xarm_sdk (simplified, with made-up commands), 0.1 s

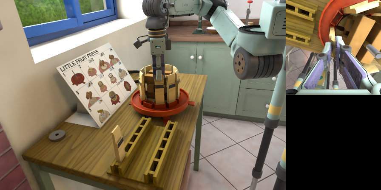R 550 28 967, 0 -1 -100, 31 -95 1, 7. Base. Camera 329 721 1259, 35 -82 -46, -93 -36 -7
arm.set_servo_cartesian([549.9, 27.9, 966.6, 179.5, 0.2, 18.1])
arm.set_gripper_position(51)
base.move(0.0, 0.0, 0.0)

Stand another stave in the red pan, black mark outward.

arm.set_servo_cartesian([549.9, 27.9, 959.6, 179.4, -0.3, 18.1])
arm.set_gripper_position(123)
